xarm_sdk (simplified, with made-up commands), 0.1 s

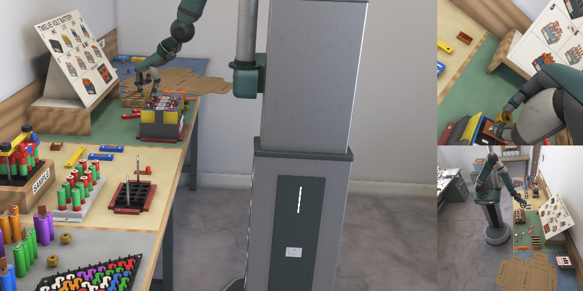R 140 480 975, 0 0 -100, 20 98 0, 7, tips 15 31 124, 15 62 125, 7 45 63. Base. Camera -1415 192 1431, 93 3 -37, 5 -100 4
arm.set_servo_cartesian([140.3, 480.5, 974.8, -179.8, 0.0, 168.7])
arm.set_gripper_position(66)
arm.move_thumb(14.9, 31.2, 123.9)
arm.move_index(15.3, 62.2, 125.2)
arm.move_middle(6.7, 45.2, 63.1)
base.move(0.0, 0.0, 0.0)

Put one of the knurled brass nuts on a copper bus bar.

arm.set_servo_cartesian([143.4, 479.2, 973.6, -179.8, -0.1, 168.5])
arm.set_gripper_position(0)
arm.move_thumb(16.4, 35.8, 122.9)
arm.move_index(15.8, 57.7, 124.3)
arm.move_middle(6.7, 45.0, 63.7)
base.move(0.1, 0.0, 0.0)
